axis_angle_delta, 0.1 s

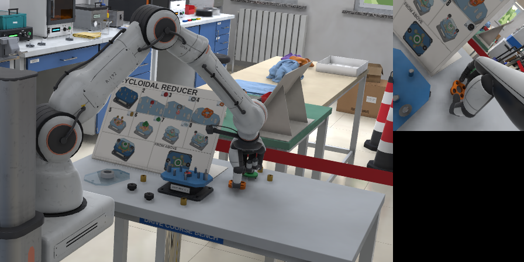R 669 -264 856, 0 0 -100, 95 30 0, 26, tips 23 33 155, 24 99 156, 9 62 97, -14 58 87, -31 57 78. Base. Camera -1169 -852 1565, 89 36 -27, 39 -92 7

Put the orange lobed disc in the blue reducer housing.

position: 0.0 0.1 2.8; rotation: 0.08 0.13 -0.99 0.5; gripper: 1.1; thumb: 0.1 0.7 -0.1; index: 0.1 -0.7 -0.2; middle: 0.0 0.1 -0.3; ring: 0.0 0.1 -0.3; little: 0.0 0.1 -0.2
base: 0.0 0.0 0.0
